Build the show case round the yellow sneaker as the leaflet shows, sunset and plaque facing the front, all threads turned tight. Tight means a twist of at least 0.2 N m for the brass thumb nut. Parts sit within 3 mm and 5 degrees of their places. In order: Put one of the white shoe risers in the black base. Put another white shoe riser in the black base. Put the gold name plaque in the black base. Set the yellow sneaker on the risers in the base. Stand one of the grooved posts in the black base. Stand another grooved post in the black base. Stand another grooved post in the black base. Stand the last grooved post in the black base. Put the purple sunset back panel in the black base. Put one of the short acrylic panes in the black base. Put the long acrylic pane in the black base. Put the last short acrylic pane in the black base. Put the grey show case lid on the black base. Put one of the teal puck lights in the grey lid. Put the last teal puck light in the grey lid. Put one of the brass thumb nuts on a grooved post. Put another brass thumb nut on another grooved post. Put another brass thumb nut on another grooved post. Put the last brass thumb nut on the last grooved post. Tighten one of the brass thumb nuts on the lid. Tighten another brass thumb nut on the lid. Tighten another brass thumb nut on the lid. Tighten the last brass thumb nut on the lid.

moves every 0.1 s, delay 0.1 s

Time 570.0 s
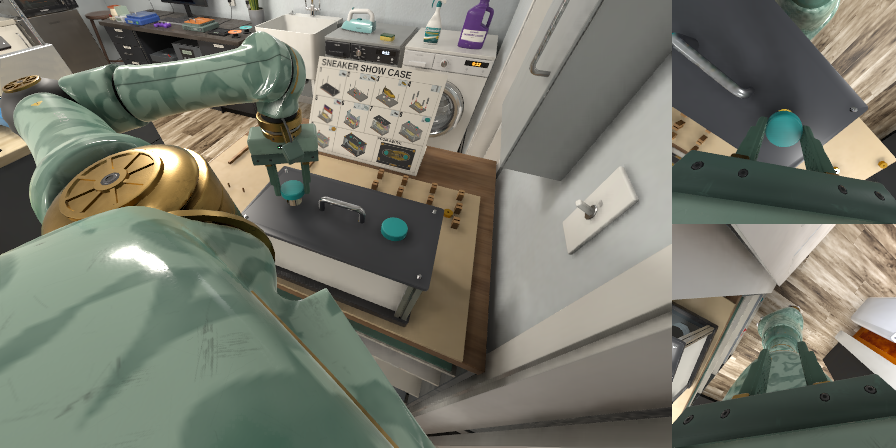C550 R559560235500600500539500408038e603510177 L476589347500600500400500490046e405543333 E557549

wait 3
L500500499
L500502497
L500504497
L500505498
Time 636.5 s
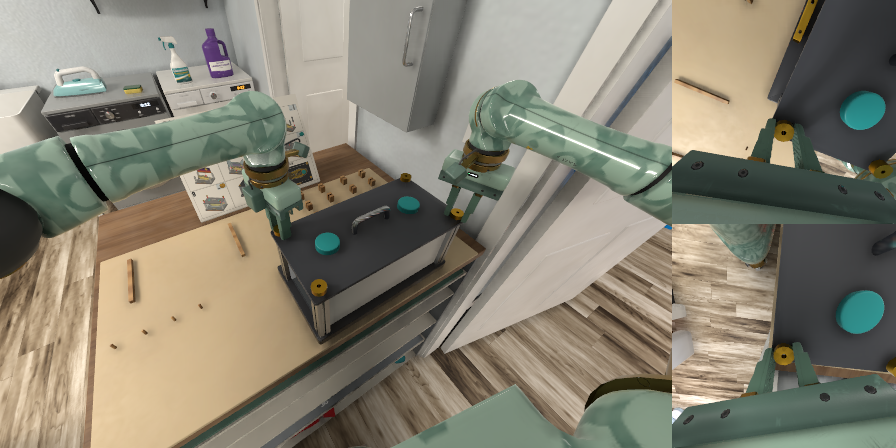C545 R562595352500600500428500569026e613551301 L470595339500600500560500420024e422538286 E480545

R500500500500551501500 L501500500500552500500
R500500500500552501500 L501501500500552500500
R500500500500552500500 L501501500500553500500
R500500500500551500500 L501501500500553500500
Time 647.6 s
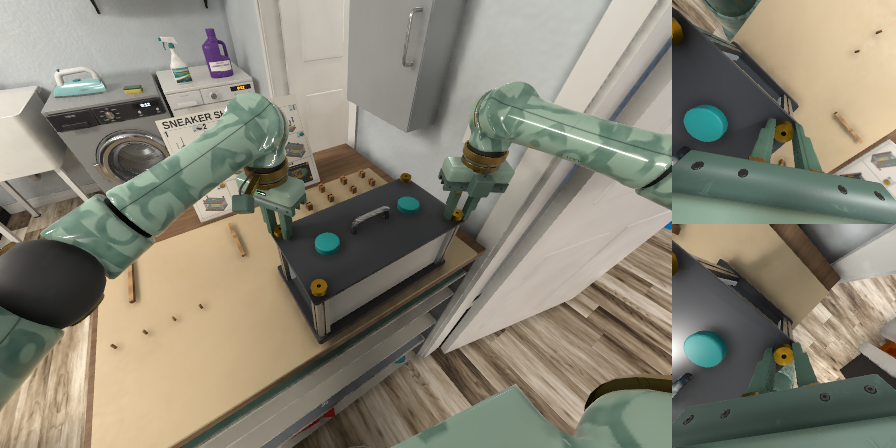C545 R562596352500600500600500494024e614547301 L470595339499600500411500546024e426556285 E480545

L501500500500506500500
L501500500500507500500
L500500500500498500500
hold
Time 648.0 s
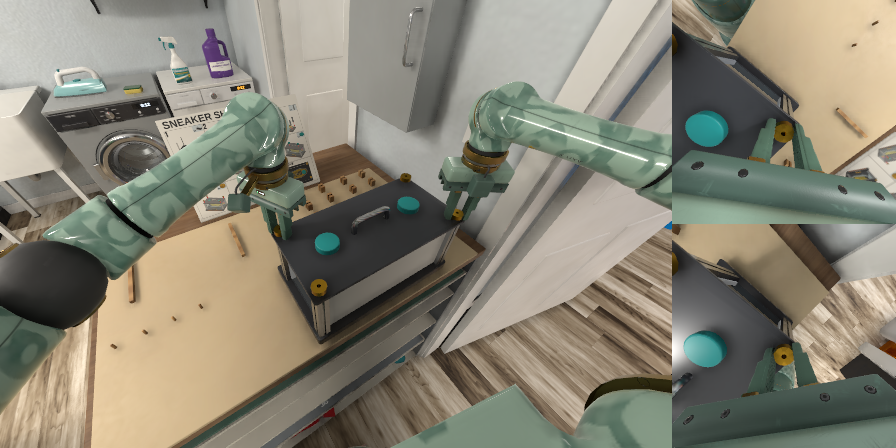C545 R562596352500600500600500494024e614547301 L470595339499600499415500553024e426557285 E480545

hold
hold
hold
R500500500500500500516 L500500500500499500516
hold
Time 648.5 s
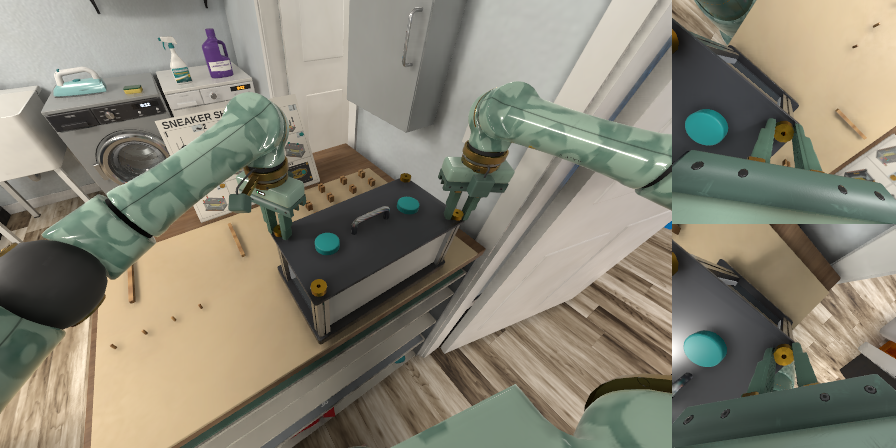C545 R562596352500600500600500494024e614547301 L470595339499600499413500550024e426557285 E480545

hold
hold
R500496499 L500496499
R500491499 L500491499
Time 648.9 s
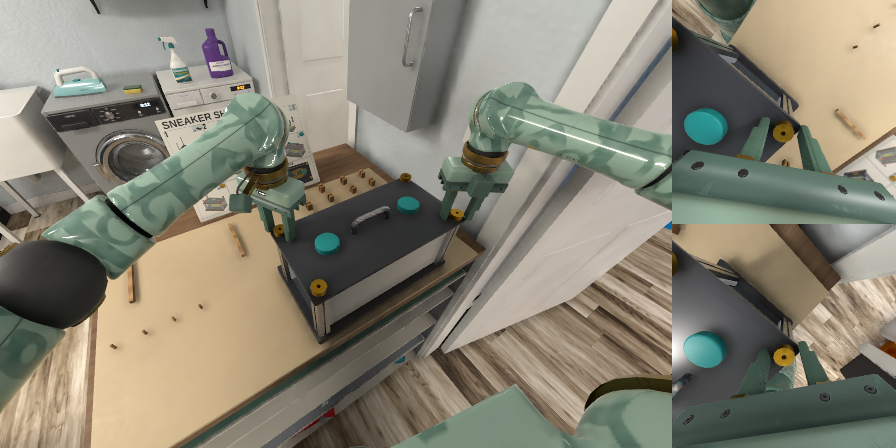C545 R562595352500600500600500494040e614547301 L470595339499600499413500549040e426556285 E480545

R499482502 L502482497500498500500
R496471507 L505471492500495500500
R489471518500500500504 L512470481500491500504
R479479532 L520478467500488500500
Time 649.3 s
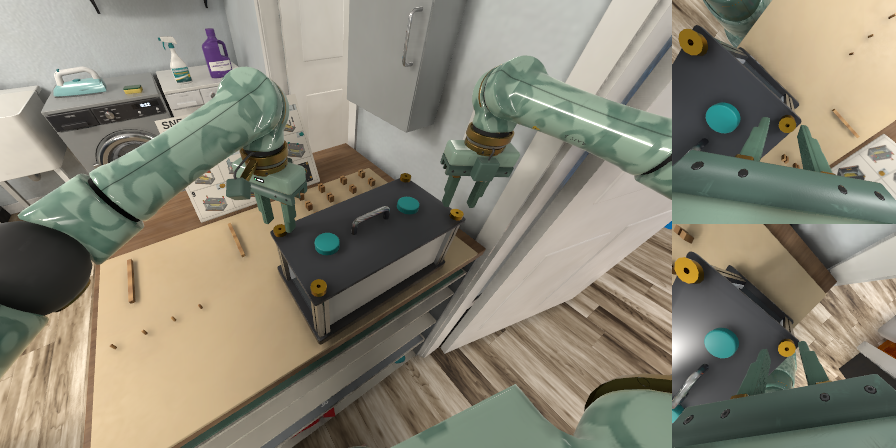C545 R560585356500600500600500494044e610544306 L473585335499600500410499543043e424548286 E480545

R473490543 L525490458500487500500
R471498546 L527499454499487500500
R472505545 L528505454499487500500
R474510542 L527510457499487500500
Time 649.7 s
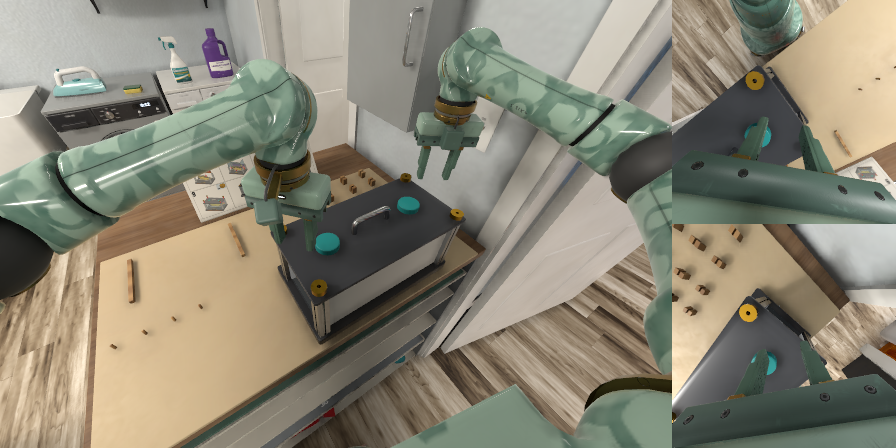C545 R550583373500600499600500494044e597544316 L483583319499600500404499527044e421543285 E480545

R479515533 L521515465499489499500
R487521521 L513521478499492499500
R494522511 L507522488499495500500
R498518504 L504517495e502517499
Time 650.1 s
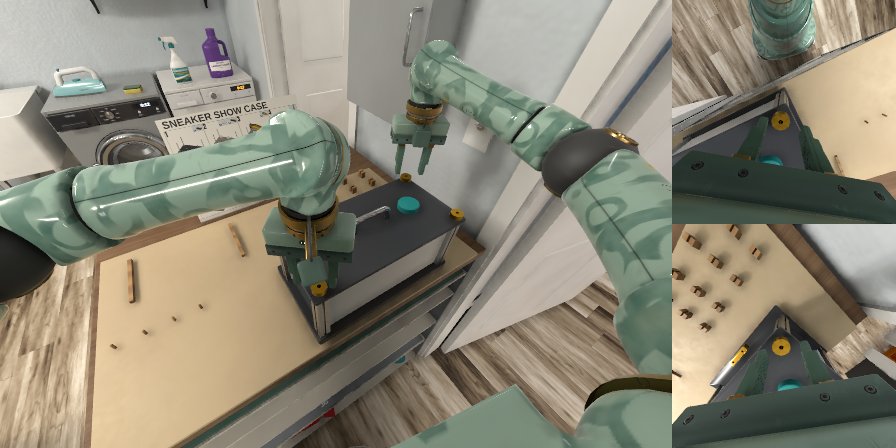C545 R542590385500600499600500494044e581547324 L490590306499600499401499512044e422544285 E480545

R500511500 L501511498e500514499
R500506499501500500500 L500506499e499507499
hold
hold
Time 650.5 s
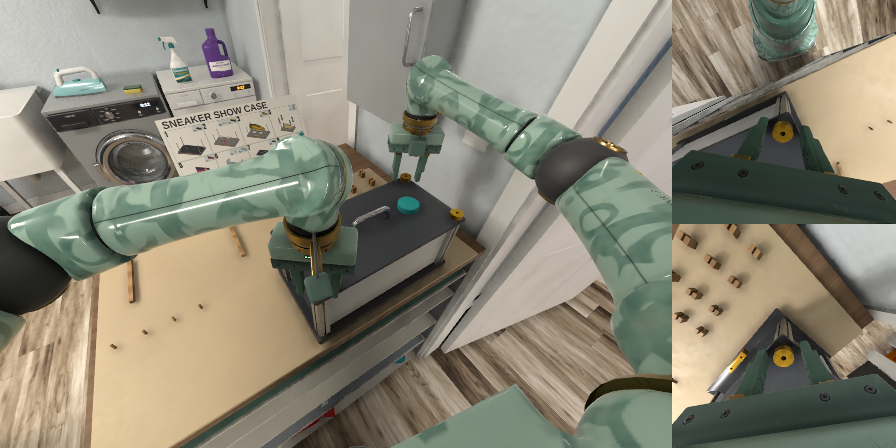C545 R542595386500600500600500494044e580550324 L491595306499600499401499512044e422549285 E480545

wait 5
L499500499
hold
hold
hold
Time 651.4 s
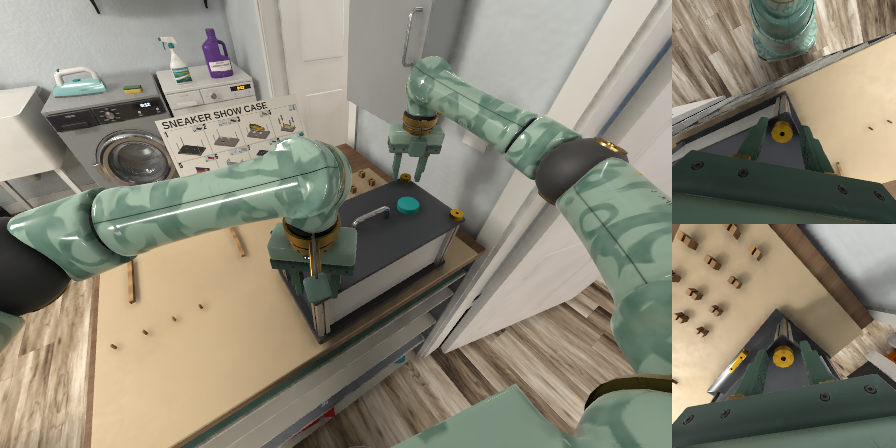C545 R542595386500600500600500494044e580550324 L490595306499600499401499512044e422549285 E480545

R499500498500500500496 L501500501500500500496
R499500497500498500500 L501500502500498500500
R499500498500489500500 L501500501500489500500
R500500499500478500500 L501499500501478500500
R500500499500465500500 L500499499501465500500
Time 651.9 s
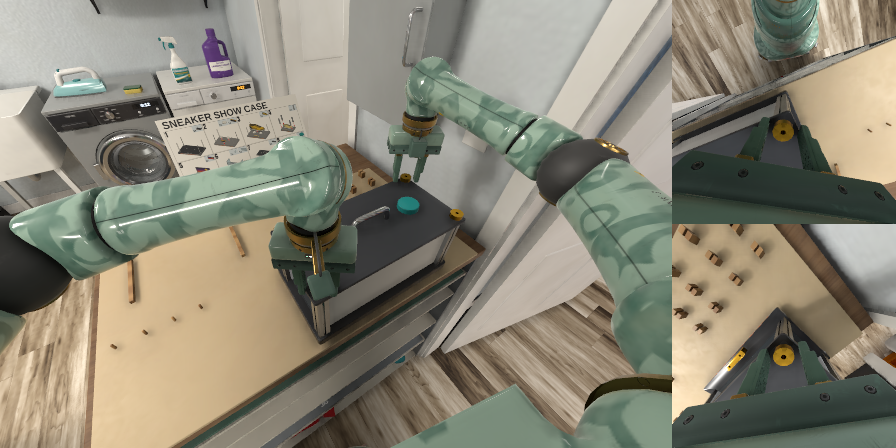C545 R542595385500600500600500505040e580551324 L491595306499600499400499500040e422547285 E480545

R500499499501455500500 L500499499500455500500
R500499500501450500500 L500499499500450500500
R500499500500449500500 L500499500500449500500e499483500
R500499500500449499500 L500499500500450499500
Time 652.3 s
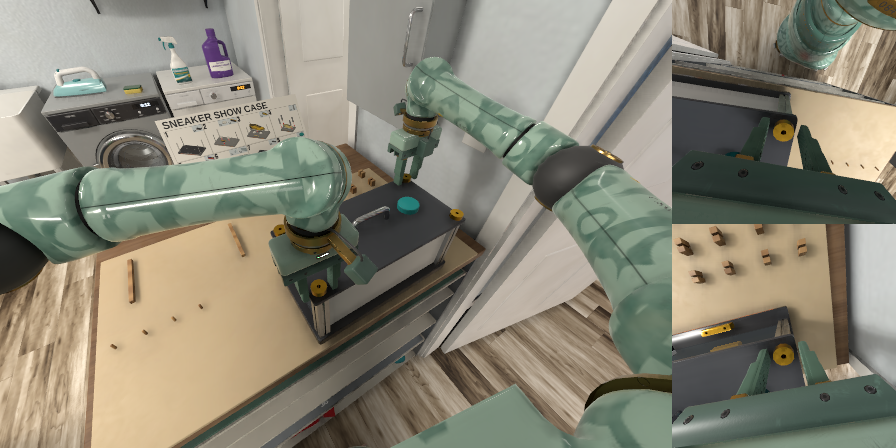C545 R542595385500600501580500559040e580553324 L491595306500600499417499445040e421540285 E480545

R499500500501449499500 L500499500500449499500
R499499499501450500500 L500499499500449500500
R500499499500450500500 L501499499499450500500
R501499499500449500500e494509500 L501499500499450500500
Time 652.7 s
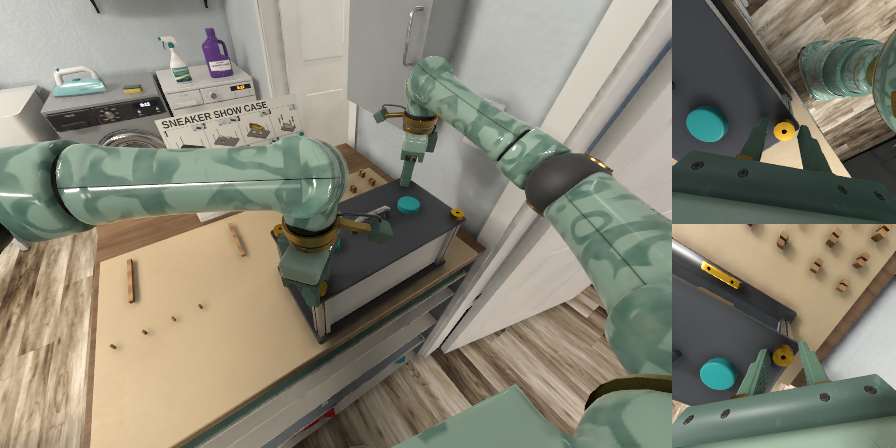C545 R542595385500600500517500599040e579556324 L491594306501600500479500402040e422532285 E480545

R500500500500449500500 L500500500500449500500
R500500500501449499500 L500499500500449500500
R500499499501449499500 L500499499500450500500
R500499499500449500500 L500499499500450500500
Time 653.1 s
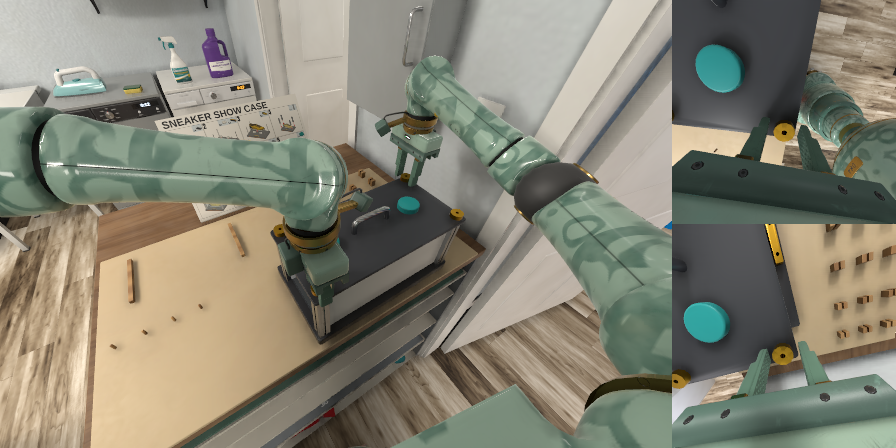C545 R542595385500600500443500582040e576559324 L491595306501600500553500415040e424523284 E480545

R500499500500450500500 L500499499500449499500
R500500500501449500500 L500499500500449499500
R500500499501449500500e499502500 L500499500499450500500
R500499499501449499500e502497500 L500499500499449500500
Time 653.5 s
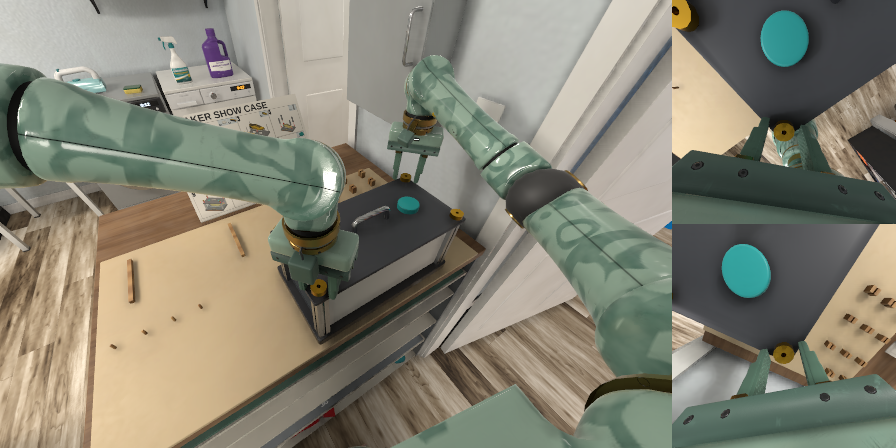C545 R542595385500600499402500519040e574562324 L491595306501600501597499476040e427513282 E480545

R501499500501450499500 L500499499500450500500
R500499499500456500500e500499501 L500500499500456500500
R499500499500466500460 L500500500500466500460
R500499500500490500500 L500499500500490500500
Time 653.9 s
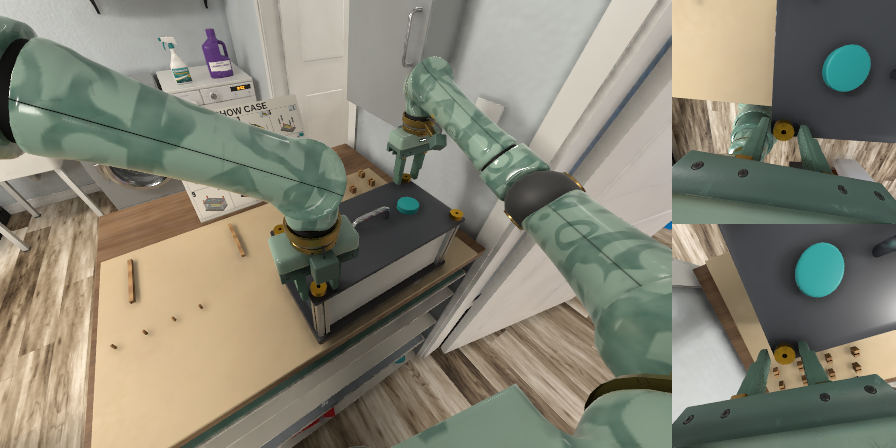C545 R542595385500600500414500449040e574562324 L491595306500600501589500546040e433505279 E480545

R500500500500516500500 L501499500500516499500
R501500500500537500500 L501499499500536500500
R500500500500549500500 L501499499501548500500
R500500500500554500500 L501499499500553500500
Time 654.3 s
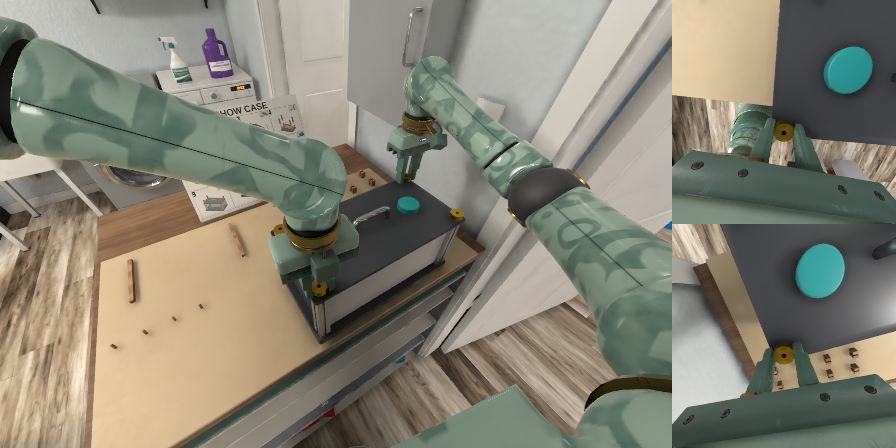C545 R542595385500600500408500462026e575561324 L491595306500600501594500533026e432507280 E480545

R500500499500555501500 L500499499500554500500
R500500499500555501500 L500499499500554499500
R500500499499555501500 L500499499500554500500
R500500499499555501500 L500499499500553500500
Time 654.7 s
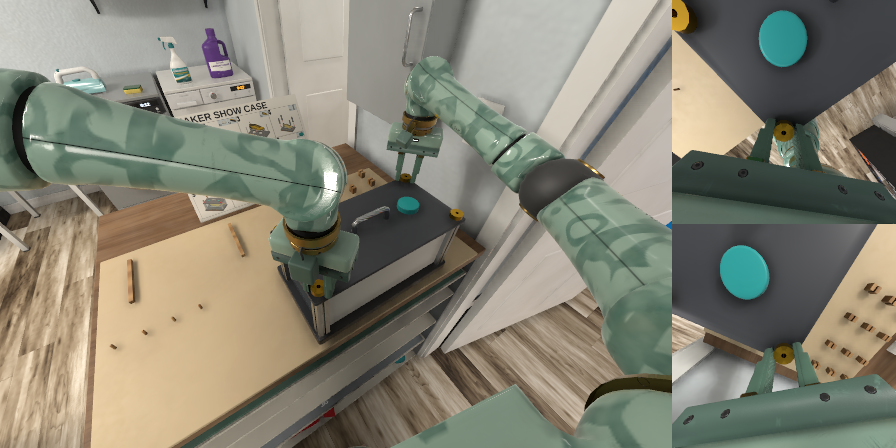C545 R541595385500600500409500540026e577557324 L491595306500600501590500456026e426517282 E480545

R500500499500554500500 L500499499500552500500
R500500500500553500500 L499500499500553500500
R499500500500554500500 L499500499500554500500
R499500500500554500500 L499500499500553500500
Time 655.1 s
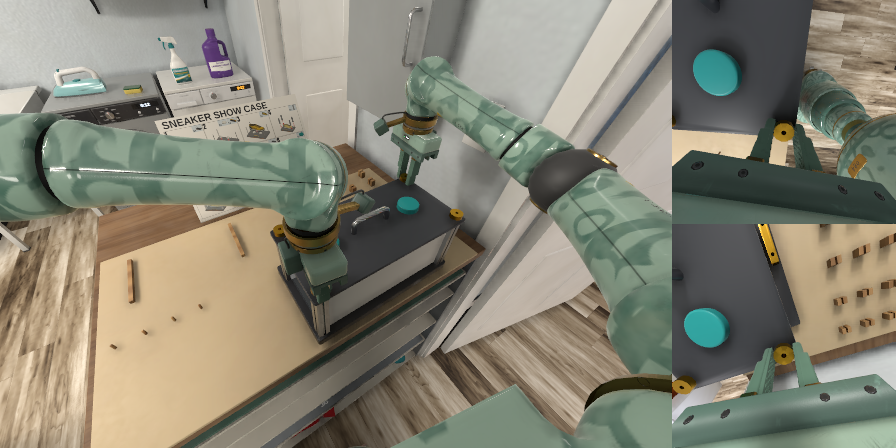C545 R542595385500600500477500597026e579553324 L491595306501600500520500402026e422529285 E480545

R499500500500554500500 L499500499500553500500
R499500500500554500500 L499500499500553500500
R499501500500554501500 L499500499500553500500
R499501500500554501500 L499500500500553500500
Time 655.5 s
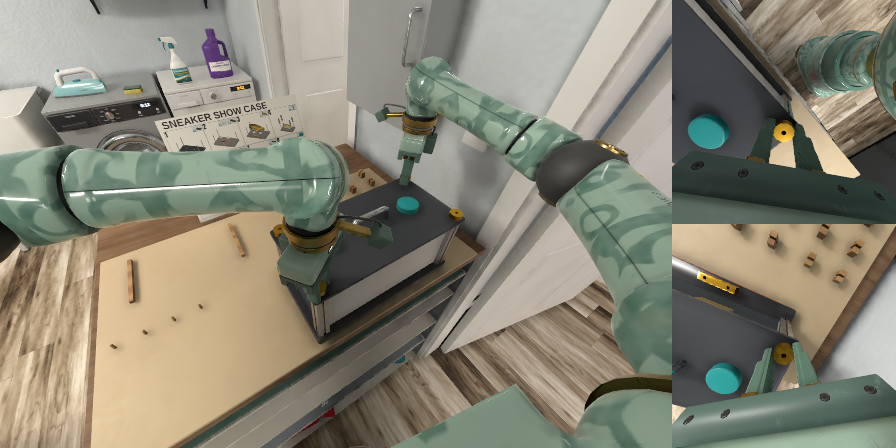C545 R542595385500600501546500589026e580550324 L491595306501600499452500412026e421536285 E480545

R499501500499554500500 L499500500500553500500e500523500
R499501500499554500500 L499500500500553500500
R499501500500554500500 L499500500500553500500
R500501500500554500500 L499500500500553500500
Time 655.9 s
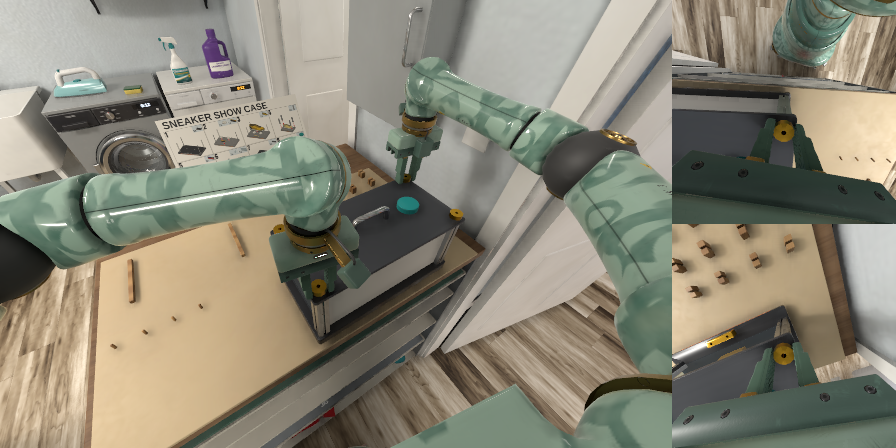C545 R542595385500600500599499517026e581546324 L491595306500600499401499483026e422547286 E480545

R500501500500554500500 L499500500500553500500e503524498
R500501500500553500500 L499500500500553500500
R500501500500553500500 L499500500500553500500
R500501500500554500500 L499501500500553499500
